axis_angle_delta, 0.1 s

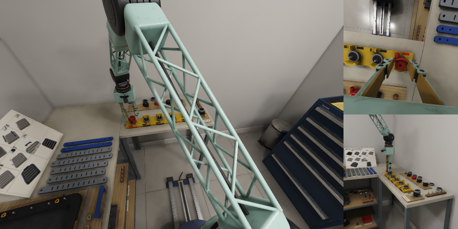R 828 367 90, 0 0 -100, 1 100 0, 51. Base. Camera 62 196 780, 72 -13 -68, -17 -99 0

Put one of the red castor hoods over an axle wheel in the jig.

position: 0.0 0.0 -0.1; rotation: 0.25 -0.93 -0.26 0.1; gripper: 4.2
base: 0.0 0.0 0.0
